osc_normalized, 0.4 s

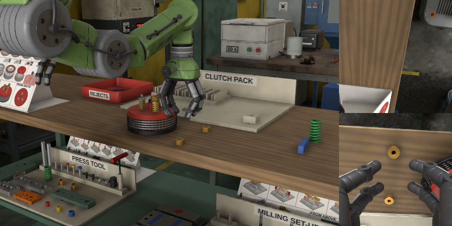R 492 -207 986, -1 0 -100, -7 100 0, 37, tips 19 -27 146, 18 27 146, -18 26 146, -18 -26 147. L 468 219 1037, 0 0 -100, -100 -9 0, 126, tips 18 91 135, 18 -91 136, -18 -90 136, -18 91 136. Base. Camera -449 -799 1302, 80 54 -28, 55 -83 -2

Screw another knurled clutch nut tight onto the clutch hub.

[-0.001, -0.003, -0.147, -0.004, -0.004, 0.011, 0.41, 0.000, 0.000, 0.000, 0.000, 0.000, 0.000, 0.000, 0.000, 0.000, 0.000, 0.000, 0.000, 0.000, 0.000, 0.000, 0.000, 0.000, 0.000, -0.99, 0.000, 0.000, 0.000, 0.000, 0.000, 0.000, 0.000, 0.000, 0.000, 0.000, 0.000, 0.000, 0.000, 0.000, 0.000]
